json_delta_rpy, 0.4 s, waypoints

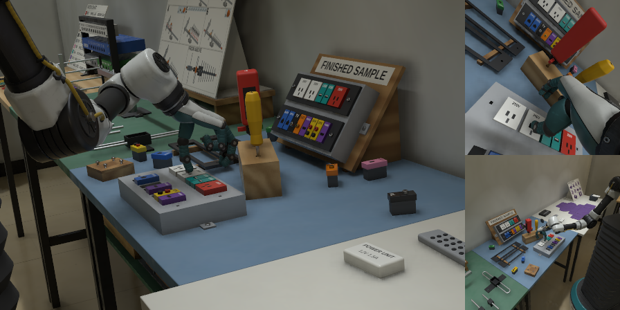R 499 -396 64, 0 2 -100, 49 -87 -1, 58, tips 13 9 124, 24 82 126, 7 82 125, -10 40 66, -21 39 60. Base. Camera -955 -647 455, 96 13 -25, 11 -99 -10

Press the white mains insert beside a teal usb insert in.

{"arm": {"position": {"x": -4.5, "y": 0.1, "z": 5.4}, "rotation": {"roll": -1.1, "pitch": 0.2, "yaw": -0.2}, "grip": 0.55, "thumb": {"thumb_x": 5.0, "thumb_y": 5.6, "thumb_z": 1.1}, "index": {"index_x": -0.1, "index_y": -0.2, "index_z": 0.0}, "middle": {"middle_x": 0.0, "middle_y": 1.0, "middle_z": 0.0}, "ring": {"ring_x": 0.0, "ring_y": 0.0, "ring_z": -0.2}, "little": {"little_x": 0.3, "little_y": -0.1, "little_z": 0.1}}, "base": {"forward": -0.1, "left": -0.1, "turn_left": 0.0}}
